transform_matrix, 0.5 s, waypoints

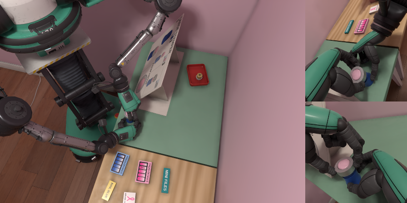R 371 103 19, -62 51 -60, 63 77 0, 31, tips 16 23 124, 25 69 125, 7 69 125, -10 43 56, -22 41 51. L 361 106 70, 0 -5 -100, -100 6 0, 36, tips 16 -22 124, 24 -72 126, 6 -74 125, -10 -43 56, -22 -42 51. Base. Camera 724 -54 939, -35 29 -89, 62 79 2
right matrix: -0.465 0.635 -0.617 0.371 0.379 0.773 0.509 0.103 0.800 0.003 -0.600 0.019; gripper: 0.031; thumb: 0.016 0.023 0.124; index: 0.025 0.069 0.125; middle: 0.007 0.069 0.125; ring: -0.010 0.043 0.056; little: -0.022 0.041 0.051
left matrix: -0.055 -0.998 -0.002 0.361 -0.997 0.055 -0.045 0.106 0.045 -0.001 -0.999 0.070; gripper: 0.036; thumb: 0.016 -0.022 0.124; index: 0.024 -0.072 0.126; middle: 0.006 -0.074 0.125; ring: -0.010 -0.043 0.056; little: -0.022 -0.042 0.051
base: 0.000 0.000 0.000

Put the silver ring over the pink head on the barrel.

right matrix: -0.463 0.635 -0.618 0.371 0.382 0.773 0.507 0.103 0.800 -0.001 -0.601 0.017; gripper: 0.016; thumb: 0.019 0.051 0.115; index: 0.022 0.053 0.120; middle: 0.006 0.056 0.120; little: -0.021 0.040 0.052
left matrix: -0.056 -0.998 0.006 0.362 -0.997 0.056 0.053 0.105 -0.053 -0.003 -0.999 0.064; gripper: 0.021; thumb: 0.017 -0.037 0.121; index: 0.023 -0.065 0.124; middle: 0.006 -0.066 0.123; ring: -0.010 -0.043 0.055
